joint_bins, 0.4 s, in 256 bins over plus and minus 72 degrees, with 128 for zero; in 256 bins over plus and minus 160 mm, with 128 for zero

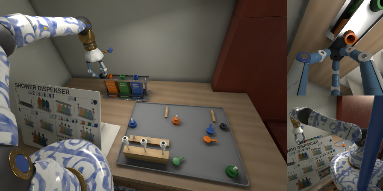R joints -45 69 -65 68 61 77 160, 626 156 150, 0 0 -100, -99 -10 0, 25, tips 0 -20 146, 19 9 146, -16 12 146. Torso joints 573. Base. Camera 65 -242 538, 71 21 -68, 20 -98 -9

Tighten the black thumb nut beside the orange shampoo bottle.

131 123 137 128 119 123 57 67 128 123 128 131 130 128 124 130 128 128 128 128 128
